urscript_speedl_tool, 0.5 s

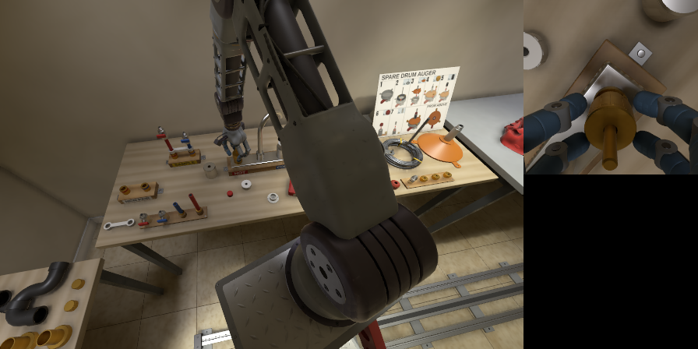R -106 626 572, 0 100 0, -76 0 65, 36, tips 18 -26 146, 18 26 147, -18 26 146, -18 -26 146. Base. Head -28 54. Camera 721, 0 81 59, 100 0 0

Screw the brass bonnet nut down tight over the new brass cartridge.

speedl(in_tool([0.000, 0.000, 0.000, 0.00, 0.01, -2.14]), a=5)
rq_move(182)
set_thumb([0.000, 0.000, 0.000])
set_index([0.000, 0.000, 0.000])
set_middle([0.000, 0.000, 0.000])
set_ring([0.000, 0.000, 0.000])
set_base([0.000, 0.000, 0.000])
set_head([0.00, 0.00])
